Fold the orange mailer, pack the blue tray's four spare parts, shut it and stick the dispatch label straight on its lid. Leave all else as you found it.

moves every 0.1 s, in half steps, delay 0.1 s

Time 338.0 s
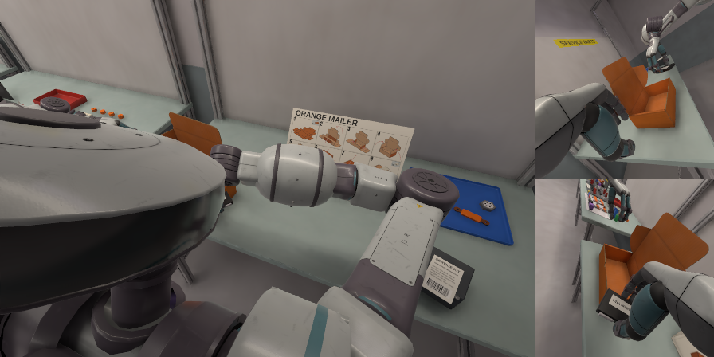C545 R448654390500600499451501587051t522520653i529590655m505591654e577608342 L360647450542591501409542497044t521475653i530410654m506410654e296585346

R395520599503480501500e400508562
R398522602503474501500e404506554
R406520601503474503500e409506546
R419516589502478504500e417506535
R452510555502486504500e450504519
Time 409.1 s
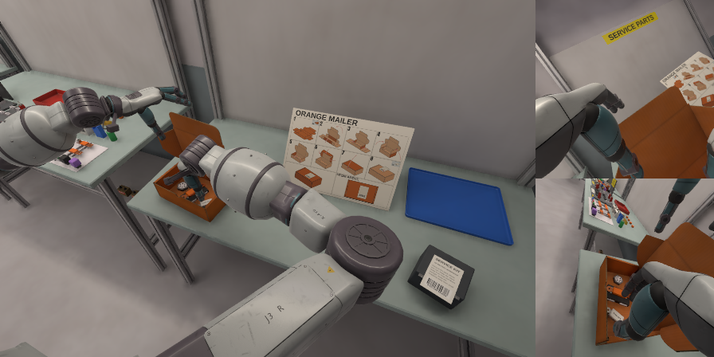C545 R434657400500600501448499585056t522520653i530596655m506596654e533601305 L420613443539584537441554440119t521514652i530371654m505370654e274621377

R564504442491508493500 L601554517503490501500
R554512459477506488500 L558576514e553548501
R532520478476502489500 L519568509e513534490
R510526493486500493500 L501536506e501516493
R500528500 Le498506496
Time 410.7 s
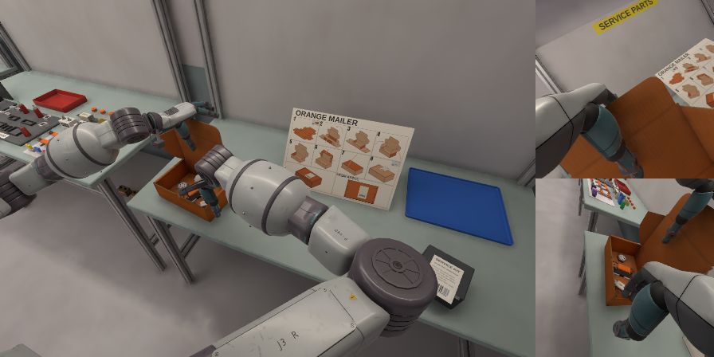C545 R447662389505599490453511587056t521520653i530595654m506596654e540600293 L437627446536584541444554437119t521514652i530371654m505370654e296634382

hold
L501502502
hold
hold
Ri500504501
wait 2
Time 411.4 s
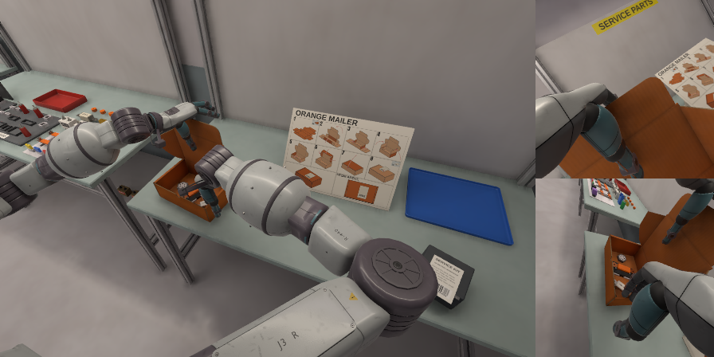C545 R447662389505599490452511587056t521520653i530596654m506596654e540600293 L438627446536584541444554437119t521514652i530371654m505370654e297634383

hold
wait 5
Ri500505501
hold
hold
hold
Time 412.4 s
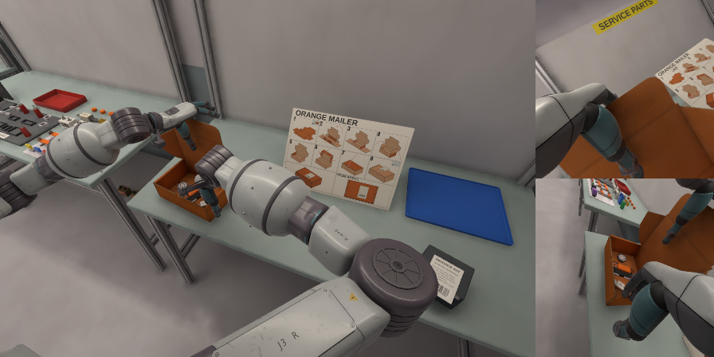C545 R447662389505599490452511587056t521520653i530596654m506596654e540600293 L438627446536584541444554437119t521514652i530371654m505370654e297634383

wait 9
Ri500505500
hold
Ri500506500
hold
Ri500505501
hold
hold
hold
hold
hold
hold
Ri500505501
hold
hold
hold
L497516493501500497500
L491532484505500496500
Ri499505501 L489540479509500492500
L489538481514500487500
L499548494517500484500e480558459
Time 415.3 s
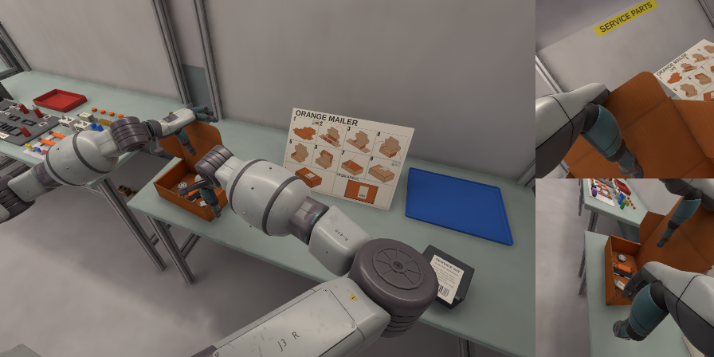C545 R447662389505599490452511587056t521520653i530596655m506596654e540600293 L436631443539581544446558439119t521514652i530371654m505370654e293639379

Ri500505501 L510570513523500482500
L518592527524500479500
L522594530524502479500
Ri501503501 L514554518516500487500
L505526507507500495500i500502501
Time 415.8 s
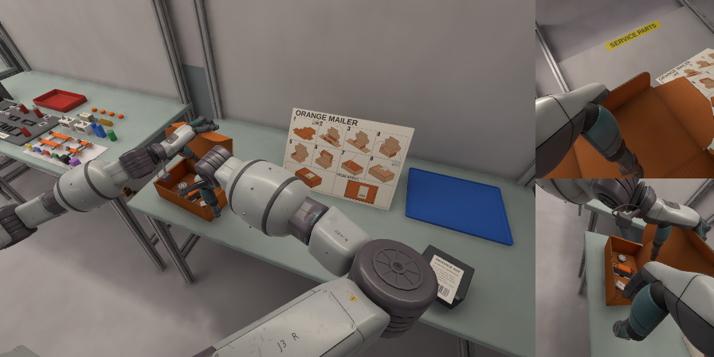C545 R447662389505599490452511587056t521520653i530596655m506596654e540600293 L438642445551565557457576452119t521514652i530368653m505370654e293658366

Li500507503
Ri500504500 Li500509503
R502504506500500500500 Li500510503
Li500509503
Li500509503
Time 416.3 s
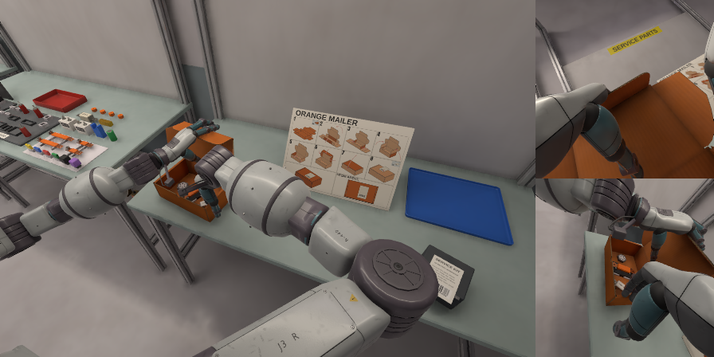C545 R447662388505599491453511587057t521520653i530597655m506596654e541600292 L438644446553561559460579454119t521514652i530367652m505370654e294661364

Ri500498499
Ri500497499 Li500510503
Li500511503
Ri500498500 Li500511503
Rt500498500i500499500m500502500 Lt500495501i500512504m500502500
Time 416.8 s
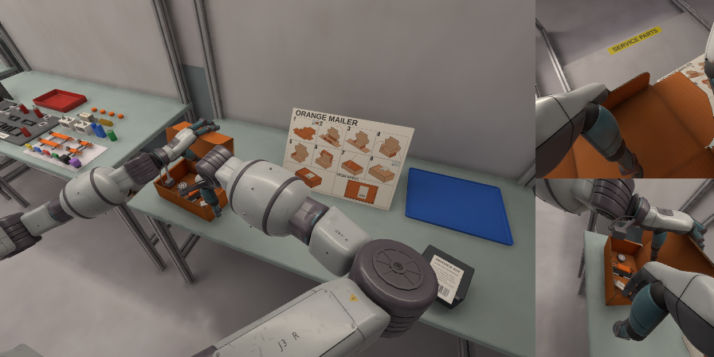C545 R448662389505599490453511587057t521520653i530598655m506596654e540600293 L439644446552561559460579454119t521514652i530369653m505370654e294661364

Rt500495500i500503500m500505500 L494490492492502508500t500491501i500507502m500505500
R501500502t500492500i500508500m500508500 L485460476484504513500t500489501i500507502m500508500
R500482500495500498500t500490500i500511500m500510500 L479436467478506520500t500489500i500504501m500510500
R501460497497500497500i500507500m500510500 L475426463476506521500t500490500m500510500
R528446484511502504500m500505500 L460434463481506517500t500494500m500511500e452400536
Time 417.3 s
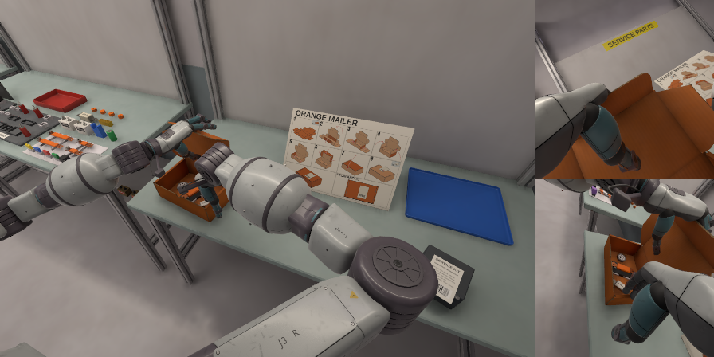C545 R448660389506599488453513587076t521510653i530607655m506606655e540599293 L435635441547572551451569447101t521500653i530376654m506381654e289650370

R563450464531504515500m500501500 L441452464488508512500t500494500m500505500
R589452455542504521500m500499500e563506329 L431460467491510508500m500505500
R593450464543504523500e549504331 L425462478492514508500t500495500i500503501m500501500
R588446486540504522500e531500356 L418470496494518507500t501486500i500511502m500504500
R571446519532504519500 L417480520494522507500t500501500i500503500m500502500
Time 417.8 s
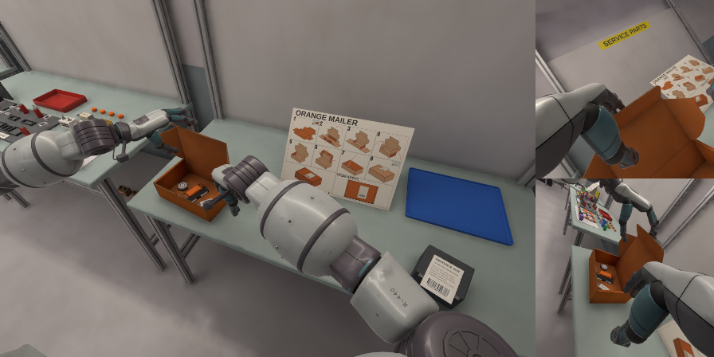C545 R465646382492598517456481588080t521508653i530608655m506608654e551598265 L419623432544580541440560447087t521491653i530377655m506389654e273628372

R557448547526502515500 L421490534493526505500t500504500i500503499
R551446563523502512500 L426490541494528502500i500503499
R541454561517504510500 L431490541496526502500i500508500
R527460554514504507500 L435488537496524502500i500504500e467462479
R520466550513502505500e497496523 L436488534496522502500i500504500e479492483
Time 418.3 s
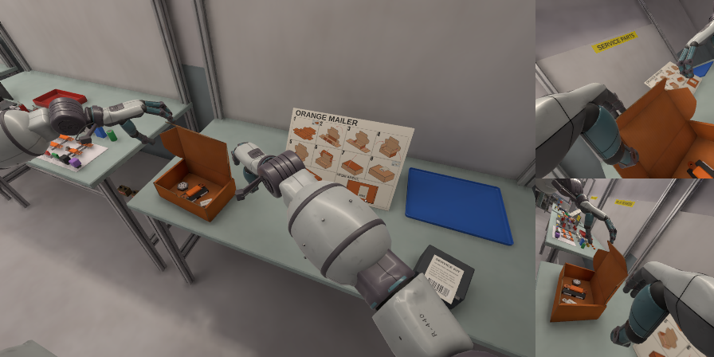C545 R478632395482591537462459582080t521508653i530609655m506608654e553598254 L400620440548583528427556460082t522492653i529387655m506391654e255608365

R509470557513502505500 L448496542497526503500i500504500e506526499
R487478566511502504500 L469512559496534506500t500497500i500501500m500501500e542550527
R463494575506502504500 L494528572496540506500t500501500i500502500e574560551
R436506589 L510532574496540506500t500501500e592552562
R420512587 L526530565498534505500e598536565
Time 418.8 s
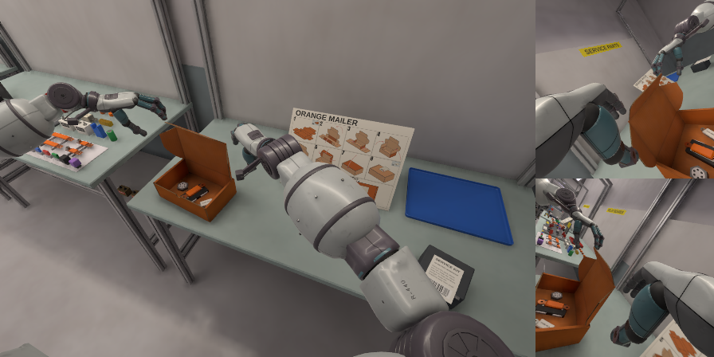C545 R475626412479587545464451579080t521508653i530608655m506608654e551599265 L392622453551585512417552481079t522491653i529391655m506392654e260614368

R441510554502500499500 L553526551499526503500
L570520537499518503500
L555510516501510502500
hold
R499500498 L498500501
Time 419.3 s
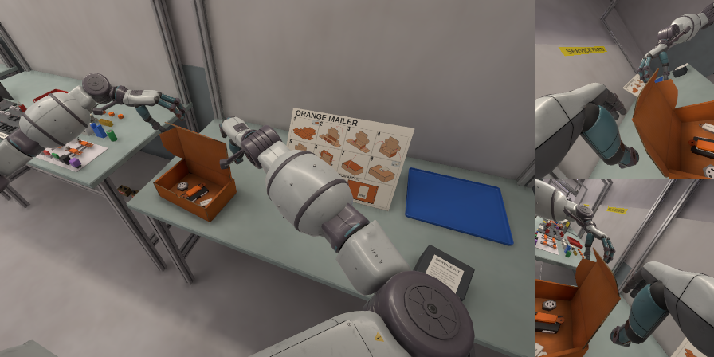C545 R466627422479587545464450579080t521508653i530608655m506608654e546602280 L404627462550586502414550497080t521492653i529392655m506392654e283622382

hold
hold
hold
hold
R502500499
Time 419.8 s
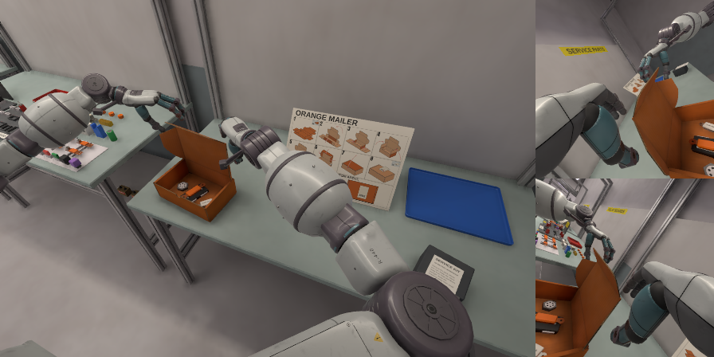C545 R465627422479587545464450579080t521508653i530609655m506608654e546602280 L403628462550586502414550496080t522492653i529392655m506392654e283622381

hold
L498502501
hold
hold
R489504505500502500500 L510502489500498500500
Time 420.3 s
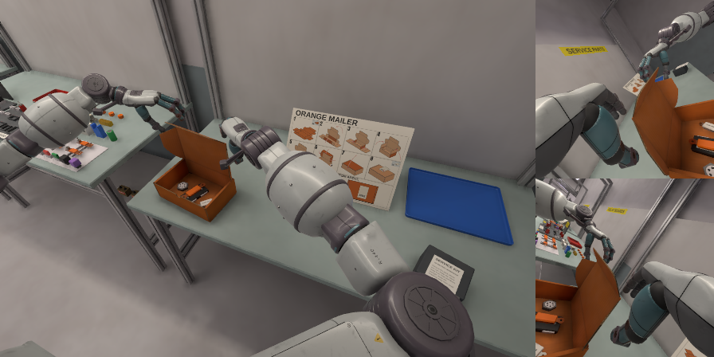C545 R465627422479587545464450579080t521508653i530609655m506608654e546602280 L403628462550586502414550496080t522492653i529392655m506392654e283622381

R468506512500506500500 L526506474500494500500
R450510511500512500500 L528508459500488500500
R448510501499522498500 L518506451500482500500
R450510495502528499500 L515508448500478500500e448482475
R451510497502528499500 L519510448500474500500
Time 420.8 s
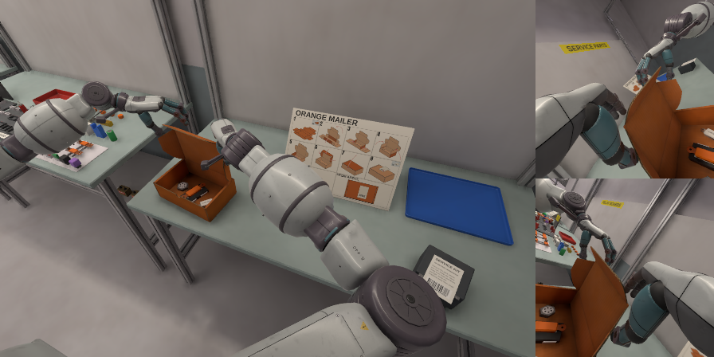C545 R456629423484587547473451583081t521507653i530609655m506608654e543608285 L408629454549587507414550487080t521493653i529392655m506392654e278622378

R457520490504514500500 L515516450501482497500
R464530476507496501500 L501528452501500493500
R472540464510482502500e509524466 L488540453501514491500
R474542461511476504500t502501500 L481544456502522488500t503498501
R478546459511474504500t502502500 L477548458501528487500t504498501
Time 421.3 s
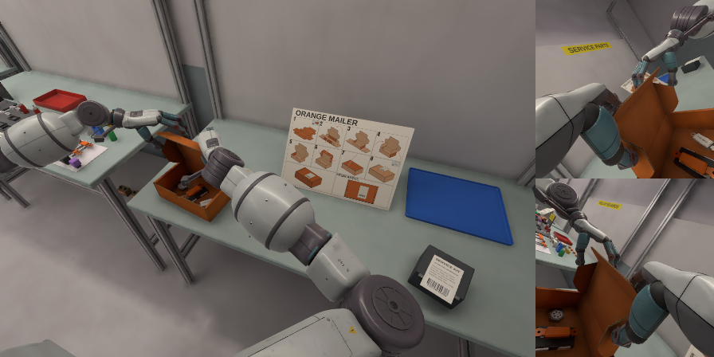C545 R446636418484584552475446580081t520507653i530609655m506608654e539619286 L409635442552585510417553485081t519494653i529392655m506392654e268621372

R480548463511472506500i500499500 L475550463500530485500
R483552466511472506500t502501501 L476554469498532486500t503498500
R487554469509472507500t502501501i500498500 L479554472497532488500t503498500
R489554474498474501500 L482552479499534498500t501499500
R489546481486476493500i500498500e515414524 L489548485501536513500t500496500i500503500m500502500e534506524
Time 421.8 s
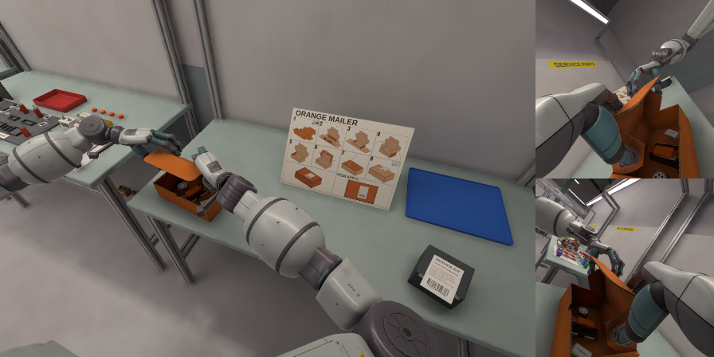C545 R441648409468578553459438567080t521508654i530609655m506608654e543622276 L403648432562578496422562507080t522492653i529392655m506392654e267635365

R493536488476482484500t501501500m500499500e508396544 L495540493503534527500
R494532496466488476500t500505500i500496500m500498500e495386565 L502534499507530541500t499495500i500505500m500503500
R496522500465492474500e487400566 L504526505509522542500t500495500
R497510499477496482500t500505500i500496500m500498500e490438542 L504512505507512525500t500497500
Rt500504500m500499500 L501506502i500501500m500498500
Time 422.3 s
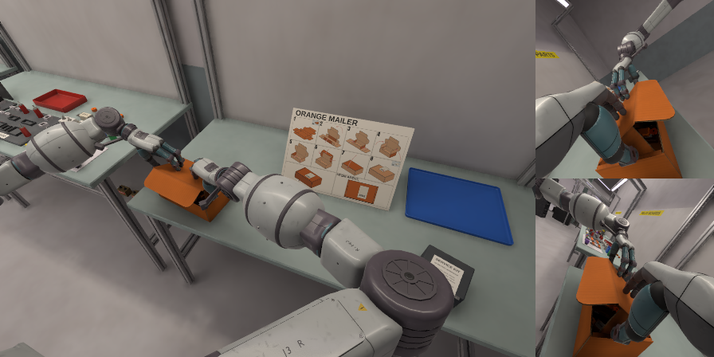C545 R439657406477592530442462572074t522512654i530605654m506607654e543599287 L401657431537592487413540530073t522488653i529393655m506395654e277631374

R501498497497500499500t499496499i500503500m500502500 Lt500504500i501498500m500497500
Ri500504500 L500500500501500502500i501497500m500497500
hold
R507488512t500498500i500501500 L499480503501496502500
R524458540 L496432506500486504500t500501500
